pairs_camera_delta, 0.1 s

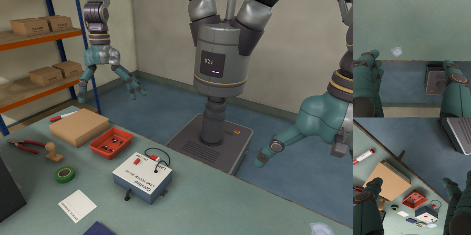R -320 -98 999, 0 91 42, 98 -9 20, 202, tips 0 -115 232, 37 164 206, 0 115 235, -37 165 206. L 332 153 541, -2 84 54, -85 -30 43, 202, tips 0 120 232, 37 -117 235, 0 -117 235, -37 -117 235. Camera 1347, 2 -84 -54

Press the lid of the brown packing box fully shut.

R: position x=+13 y=-44 z=-7 rotation rx=+0.3 ry=+0.2 rz=-0.4 thumb thumb_x=+0 thumb_y=-5 thumb_z=+0 middle middle_x=+0 middle_y=+2 middle_z=+0 ring ring_x=+0 ring_y=-1 ring_z=+0 | L: position x=+1 y=+0 z=+0 rotation rx=-0.1 ry=+0.0 rz=+0.0 thumb thumb_x=+0 thumb_y=+0 thumb_z=+0 index index_x=+0 index_y=+0 index_z=+0 middle middle_x=+0 middle_y=+0 middle_z=+0 ring ring_x=+0 ring_y=+0 ring_z=+0
